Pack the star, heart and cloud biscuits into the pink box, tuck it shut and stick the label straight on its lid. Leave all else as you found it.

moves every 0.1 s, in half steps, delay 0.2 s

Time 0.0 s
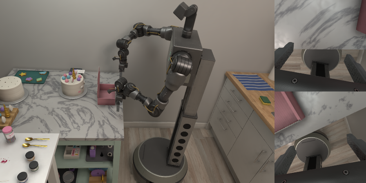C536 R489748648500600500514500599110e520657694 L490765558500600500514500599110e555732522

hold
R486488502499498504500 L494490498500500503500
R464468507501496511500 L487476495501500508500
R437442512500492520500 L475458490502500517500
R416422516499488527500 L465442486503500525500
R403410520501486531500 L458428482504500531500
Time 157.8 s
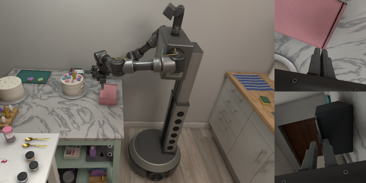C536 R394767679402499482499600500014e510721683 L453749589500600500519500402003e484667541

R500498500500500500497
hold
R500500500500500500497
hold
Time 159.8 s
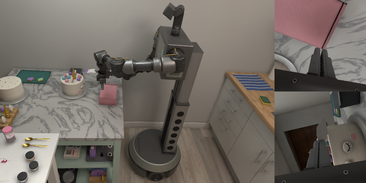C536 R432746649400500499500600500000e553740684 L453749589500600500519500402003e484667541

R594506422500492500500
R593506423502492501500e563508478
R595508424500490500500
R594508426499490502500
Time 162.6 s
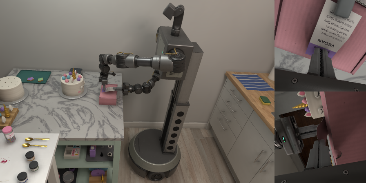C536 R473762611401500485500600500000e580743667 L454767610500600500520500402003e492672571

hold
hold
L500506500
L500508500
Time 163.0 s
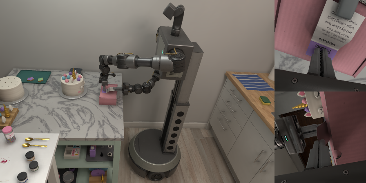C536 R473762611401500485500600500000e580743667 L454768611500600500520500402003e492673571

hold
R501498498500500500514
hold
hold
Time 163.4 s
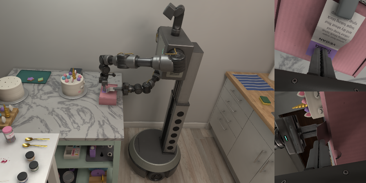C536 R473762611401500485500600500000e580743667 L454768611499600500520500402003e492673571

hold
R502500501
R518502504
R538500507500500503500
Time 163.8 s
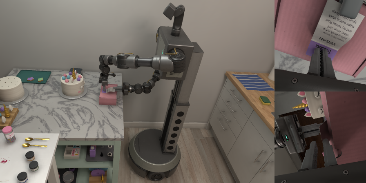C536 R473762611401500485500600500014e580743667 L454768611499600500520500402003e492673571

R551498512
R551492522500500500536
R542476543
R532462563500500500540 L501506498
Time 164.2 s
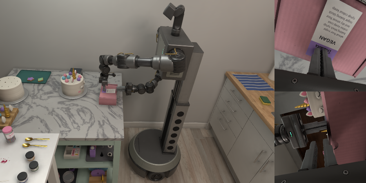C536 R483761613401499485499600500014e588742670 L454768611499600500520500402003e492673571

R526454574500500500540e527484579 L501492498
R524452577500500500527 L506480499
R519456563 L530476501
R516464551 L558484500
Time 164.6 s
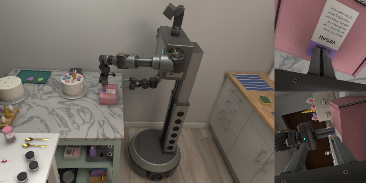C536 R489753627401500485500600500070e594739686 L454766611499600500520500402003e491671570

R510480526 L557498499
L538510500
L517518501
L504520501
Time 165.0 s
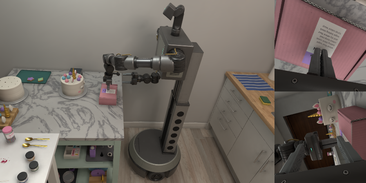C536 R491748634401500485500600500070e597736693 L464765611499600500520500402003e489671562

L500518500
L500514500
hold
hold
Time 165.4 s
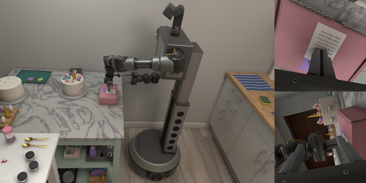C536 R491748634401499485499600500070e597736692 L464768611499600500520500402003e489673562

hold
L501504498
L501490498
L506476499
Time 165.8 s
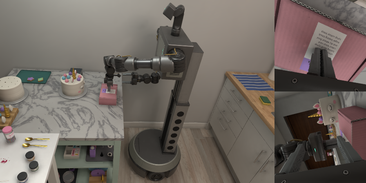C536 R491748634401499485499600500070e597736692 L464768611499600500520500402003e489673562

L527474501
L550484501
L550500501
L534512502
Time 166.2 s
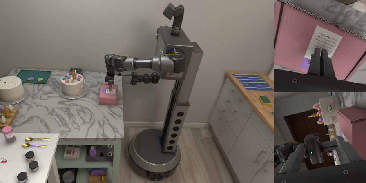C536 R491748634401499485499600500070e597736692 L469764611499600500520500402003e488672559

L516518500
L504518498
L500518500
L500516500
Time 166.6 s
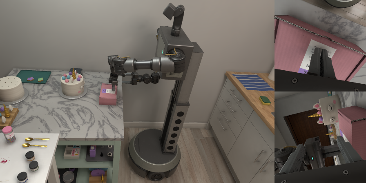C536 R491748634401499485499600500070e597736692 L474767611500600500520500402003e488674558

L500510500
hold
hold
hold
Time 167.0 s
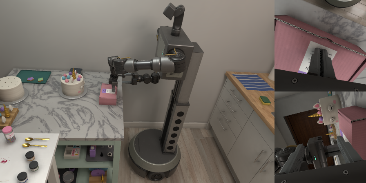C536 R491748634401499485499600500070e597736692 L474769611499600500520500402003e489675558

hold
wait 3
R497502500
hold
R499500502
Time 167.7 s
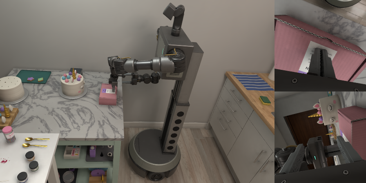C536 R491748634401499485499600500070e597736692 L474769611499600500520500402003e489675558

R499500502
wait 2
R499482504500500500506 L501482498
R498464509500500500510 L499454494501500498540
R500454513 L493420477507500501540e474430449
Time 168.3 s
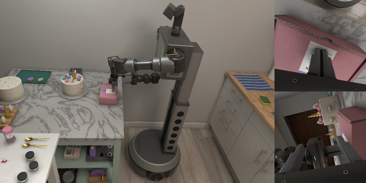C536 R491748634401499485499600500070e597736693 L474769611499600500520500402003e489675558

R500454513 L490404454511500499540e470416418
R501454511 L488396437514500498540e477420393
R501458508 L489396433516500500540e484416394
R499474504 L490412444513500500540e495426409
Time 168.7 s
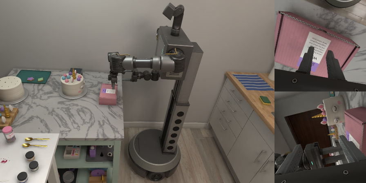C536 R491739637401499485499600500080e597735696 L473752605499600505520505402042e483660543

L495438461508500499536e501448437
L498466480506502499500
hold
hold
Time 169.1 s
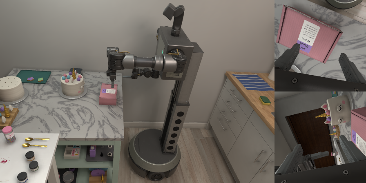C536 R491734637401499485499600500080e597734697 L471736594499599514520514403100e483649528

R500500500
hold
hold
hold
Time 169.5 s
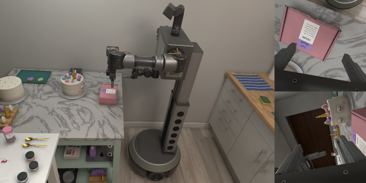C536 R491734638401499485499600500080e598734697 L471736594499599514519514403100e483649528

R503500500
hold
hold
hold
hold
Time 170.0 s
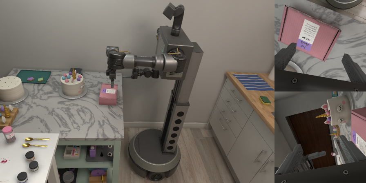C536 R491734638401499485499600500080e598734697 L471736594499599514519514403100e483649528

hold
hold
hold
hold
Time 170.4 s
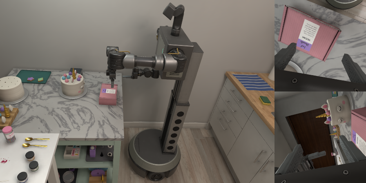C536 R491734638401499485499600500080e598734697 L471736594499599514519514403100e483649528

hold
hold
hold
hold
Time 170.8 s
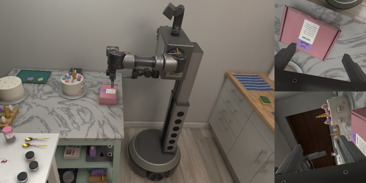C536 R491734638401499485499600500080e598734697 L471736594499599514519514403100e483649528

done
